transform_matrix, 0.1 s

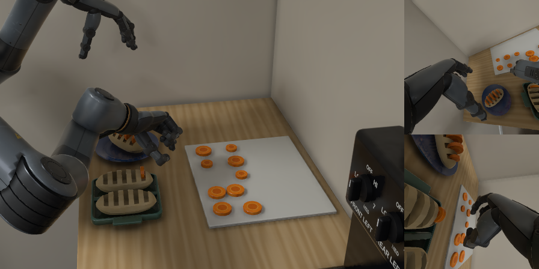R 553 -189 989, 44 -50 -75, 79 61 5, 21, tips 17 20 107, 26 72 109, 6 44 75, -13 40 66. L 505 6 1187, 0 0 -100, -100 0 0, 96, tips 17 13 122, 29 -106 123, 6 -107 125, -18 -107 121. Base. Camera 26 -1090 1637, 48 72 -50, 83 -56 0
right matrix: -0.434 0.787 0.439 0.553 0.614 0.614 -0.495 -0.189 -0.659 0.054 -0.750 0.989; gripper: 0.021; thumb: 0.017 0.020 0.107; index: 0.026 0.072 0.109; middle: 0.006 0.044 0.075; ring: -0.013 0.040 0.066
left matrix: 0.001 -1.000 -0.001 0.505 -1.000 -0.001 0.001 0.006 -0.001 0.001 -1.000 1.187; gripper: 0.096; thumb: 0.017 0.013 0.122; index: 0.029 -0.106 0.123; middle: 0.006 -0.107 0.125; ring: -0.018 -0.107 0.121
base: 0.000 0.000 0.000

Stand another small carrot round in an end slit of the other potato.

right matrix: -0.411 0.851 0.328 0.571 0.722 0.523 -0.453 -0.198 -0.557 0.051 -0.829 0.986
